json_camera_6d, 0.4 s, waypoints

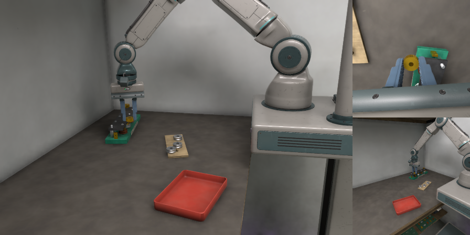R -165 -2 1158, 3 95 31, -99 7 -13, 26. Base. Camera 1252, -3 -95 -31
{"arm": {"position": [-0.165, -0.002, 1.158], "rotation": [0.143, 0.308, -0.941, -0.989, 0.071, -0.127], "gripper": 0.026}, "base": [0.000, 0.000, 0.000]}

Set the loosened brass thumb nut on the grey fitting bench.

{"arm": {"position": [-0.117, 0.018, 1.149], "rotation": [-0.625, 0.264, -0.735, -0.780, -0.175, 0.601], "gripper": 0.000}, "base": [0.000, 0.000, 0.000]}
